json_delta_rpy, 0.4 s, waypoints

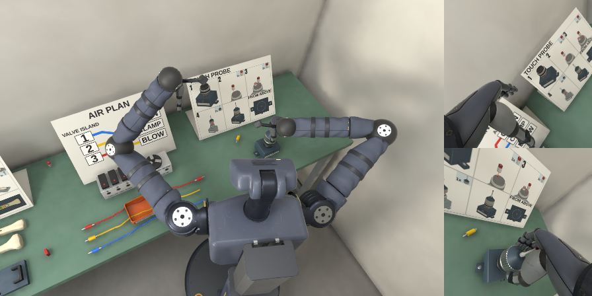R 457 -168 125, 0 1 -100, 98 -20 0, 57, tips 15 11 125, 21 83 126, 4 82 126, -12 82 122, -28 85 109. L 514 222 326, 0 0 -100, -100 0 0, 96, tips 15 12 123, 21 -106 124, 4 -106 125, -13 -107 122, -28 -104 102. Base. Camera -262 183 1170, 53 -10 -84, -10 -99 5

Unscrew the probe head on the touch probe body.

{"right": {"position": {"x": 1.1, "y": 0.6, "z": 0.3}, "rotation": {"roll": -0.3, "pitch": 0.1, "yaw": -49.3}, "thumb": {"thumb_x": 0.0, "thumb_y": 0.2, "thumb_z": 0.0}, "index": {"index_x": 0.0, "index_y": 0.1, "index_z": 0.0}, "middle": {"middle_x": 0.0, "middle_y": 0.5, "middle_z": -0.1}, "ring": {"ring_x": 0.0, "ring_y": 0.2, "ring_z": 0.0}, "little": {"little_x": 0.1, "little_y": 0.0, "little_z": 0.0}}, "left": {"position": {"x": 0.1, "y": 0.1, "z": 0.1}}, "base": {"forward": 0.0, "left": 0.0, "turn_left": -0.1}}
